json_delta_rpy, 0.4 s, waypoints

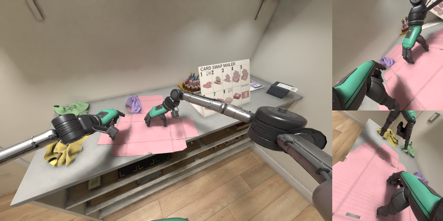R 568 -6 17, 2 1 -100, 12 99 1, 78, tips 15 1 125, 21 93 125, 4 94 125, -12 94 122, -27 95 107. L 504 168 98, 26 -6 -96, -93 25 -27, 72, tips 15 12 123, 15 -106 124, 6 -43 74, -10 -40 66, -21 -39 60. Base. Head -6 33. Camera 147 -9 489, 75 -9 -66, -10 -99 1

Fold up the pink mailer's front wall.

{"right": {"position": {"x": 2.1, "y": -0.1, "z": -1.3}, "grip": 0.82, "thumb": {"thumb_x": 0.0, "thumb_y": -0.9, "thumb_z": -0.3}, "index": {"index_x": 0.0, "index_y": 0.9, "index_z": -0.6}, "middle": {"middle_x": -0.4, "middle_y": -0.2, "middle_z": 1.2}, "ring": {"ring_x": 0.0, "ring_y": 0.2, "ring_z": 0.0}, "little": {"little_x": 0.1, "little_y": -0.1, "little_z": 0.0}}, "left": {"position": {"x": 4.7, "y": -38.4, "z": -15.6}, "rotation": {"roll": -1.3, "pitch": -4.3, "yaw": -1.7}, "grip": 0.51, "thumb": {"thumb_x": 0.0, "thumb_y": -17.3, "thumb_z": -1.4}, "index": {"index_x": 0.0, "index_y": 12.2, "index_z": 1.4}, "middle": {"middle_x": 0.4, "middle_y": 0.3, "middle_z": 0.6}, "ring": {"ring_x": -0.1, "ring_y": 0.2, "ring_z": -0.1}, "little": {"little_x": 0.6, "little_y": 0.8, "little_z": 0.3}}, "base": {"forward": -0.1, "left": 0.0, "turn_left": 0.0}, "head": {"pan": 0.1, "tilt": 0.0}}
